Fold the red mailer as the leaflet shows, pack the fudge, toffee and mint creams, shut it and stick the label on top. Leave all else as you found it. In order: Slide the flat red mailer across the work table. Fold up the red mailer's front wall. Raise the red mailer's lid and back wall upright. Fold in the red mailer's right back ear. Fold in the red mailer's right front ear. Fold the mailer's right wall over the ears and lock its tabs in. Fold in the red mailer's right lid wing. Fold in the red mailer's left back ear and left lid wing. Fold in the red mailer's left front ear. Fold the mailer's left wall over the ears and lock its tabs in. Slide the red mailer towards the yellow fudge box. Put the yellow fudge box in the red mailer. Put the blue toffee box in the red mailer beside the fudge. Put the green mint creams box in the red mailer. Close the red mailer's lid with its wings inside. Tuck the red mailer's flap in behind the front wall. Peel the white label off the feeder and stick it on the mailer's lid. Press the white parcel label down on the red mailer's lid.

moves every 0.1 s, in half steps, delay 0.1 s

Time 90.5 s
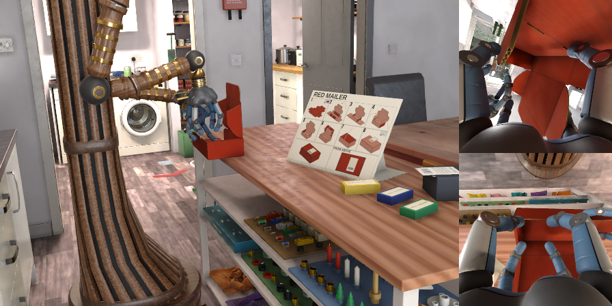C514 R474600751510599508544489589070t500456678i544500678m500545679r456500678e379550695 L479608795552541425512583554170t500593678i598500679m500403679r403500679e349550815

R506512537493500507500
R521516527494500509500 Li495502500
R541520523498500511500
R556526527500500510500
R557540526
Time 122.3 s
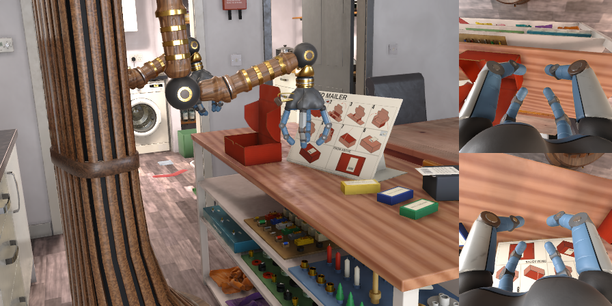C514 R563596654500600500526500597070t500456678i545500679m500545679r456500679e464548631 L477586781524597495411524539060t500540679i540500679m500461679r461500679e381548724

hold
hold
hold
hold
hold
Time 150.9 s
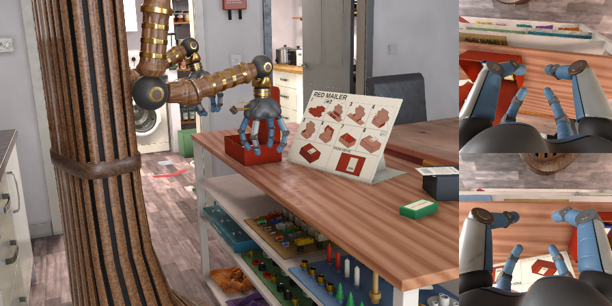C514 R531605673500600501542499591096t500443679i558500679m500558679r442500679e441546621 L477587780524597495411524538060t500540679i540500679m500461679r461500679e382548722

R574500418499494498500
R577500421500494500500
R578500423498494501500
R580500422499494498500
R579500425498494497500
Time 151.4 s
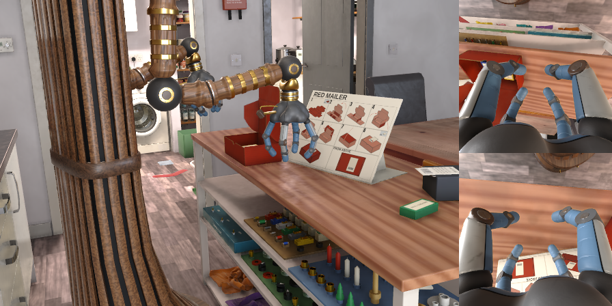C514 R549606652499600501537499593096t500443679i558500679m500558679r442500679e452548624 L477587780524597495411524538060t500540679i540500679m500461679r461500679e382548722

R578500423499494498500
R577500421499494498500
R573500419499494498500
R570500419499494498500
R568502420498496497500
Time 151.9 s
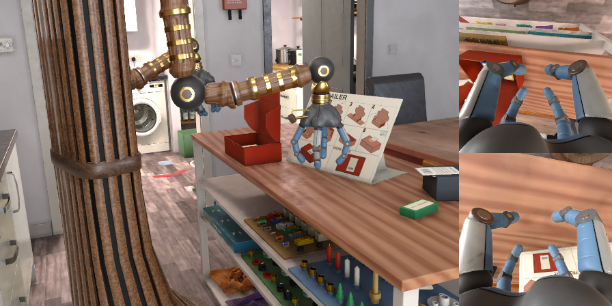C514 R571606631499600501531499595096t500443679i558500679m500558679r442500679e470548628 L477587780524597495411524538060t500540679i540500679m500461679r461500679e382548722

R567504421496496498500
R567504421497496500500
R568506420499494498500
R568508420498494497500
R567508421498496497500
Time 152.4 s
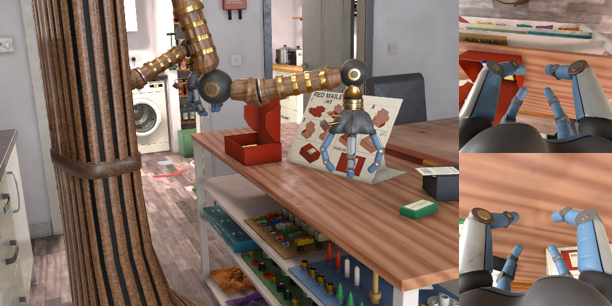C514 R593608606499600501526499597096t500443679i558500679m500558679r442500679e492544628 L477586780524597495411524538060t500540679i540500679m500461679r461500679e382548722

R567508421498496497500
R567508421497496500500
R567510421497496500500
R568510423498494497500
R566510424498494497500
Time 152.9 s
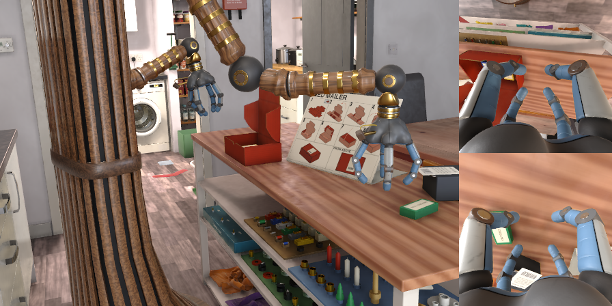C514 R612612584499600501521499598096t500443679i558500679m500558679r442500679e516534622 L477586780524597495411524538060t500540679i540500679m500461679r461500679e382548721

R559508431
R547506442496498498500
R531504461496498498500
R513498484498498497500
hold
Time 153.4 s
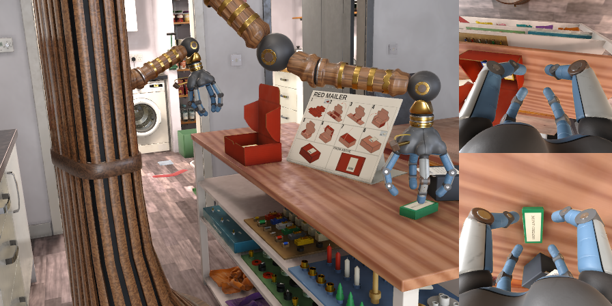C514 R626615568499600501518499598096t500443679i558500679m500558679r442500679e535519609 L477586780524597495411524538060t500540679i540500679m500461679r461500679e381548721

hold
R496498501
hold
hold
R496498501
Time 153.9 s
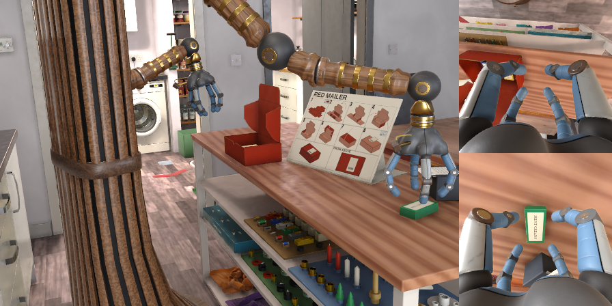C514 R627615567500600500517500599096t500443679i558500679m500558679r442500679e535519609 L477587780524597495411524538060t500540679i540500679m500461679r461500679e381548721

hold
hold
hold
R497516500t500499500i501500500m500501500r499500500
R499534498500502500500
